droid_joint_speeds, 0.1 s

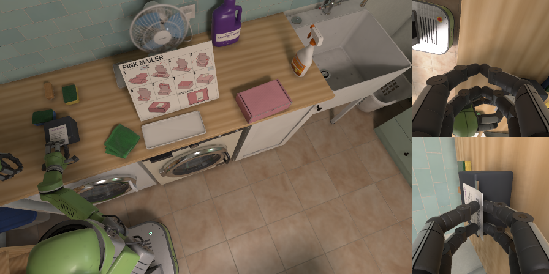R joints -39 -22 57 52 -42 -51 -101, 593 37 980, 91 1 -42, -42 -1 -91, 0, tips 18 -8 147, 18 8 147, -18 9 147, -18 -11 146. L joints 2 -18 88 43 67 -144 -110, 502 176 1060, 3 -15 -99, 98 19 0, 0, tips 19 5 146, 18 -8 146, -18 -5 146, -18 8 146. Torso joints 822. Base. Camera 44 -446 2021, 34 -14 -93, -32 -95 2

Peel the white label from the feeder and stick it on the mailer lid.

[0.00, 0.01, 0.00, 0.00, 0.00, 0.00, 0.00, 1.00, 0.010, -0.036, 0.001, 0.000, 0.000, 0.000, 0.000, -0.014, 0.000, 0.000, 0.013, 0.000, 0.00, 0.01, -0.01, 0.00, 0.00, 0.00, 0.00, 1.00, 0.000, 0.000, 0.000, 0.000, 0.000, 0.000, 0.000, 0.000, 0.000, 0.000, 0.000, 0.000, 0.000, 0.000, 0.000, 0.00]
